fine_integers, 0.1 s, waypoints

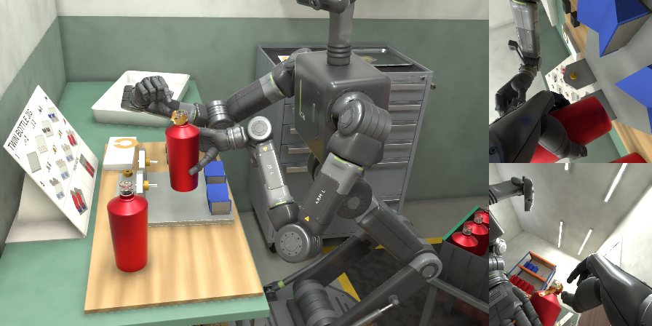R 473 -30 294, -32 92 -24, -8 22 97, 8, tips 15 30 124, 16 62 125, 6 44 74, -10 40 66, -21 39 60. L 444 52 159, 81 47 -35, -50 87 0, 70, tips 16 0 125, 21 -86 126, 5 -86 125, -12 -86 122, -27 -99 105. Base. Camera 554 1194 762, -21 -86 -46, -98 21 5
47266,-3030,29355,3970,-22877,-17940,781,1541,3013,12436,1559,6236,12508,600,4353,7449,-977,4028,6612,-2130,3905,6002,44414,5202,15909,-4996,18780,3480,7036,1595,-23,12482,2106,-8566,12558,456,-8551,12545,-1203,-8575,12201,-2718,-9918,10503,0,0,0

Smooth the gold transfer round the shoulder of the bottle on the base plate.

47269,-2812,29318,3921,-22982,-17872,826,1544,3024,12436,1562,6378,12488,585,4339,7491,-936,3990,6611,-2094,3975,5941,44414,5161,15914,-5081,18748,3621,5640,1198,-5723,11282,2069,-5429,11960,387,-6804,12140,-1180,-7551,12039,-2730,-9941,10491,2,-4,1
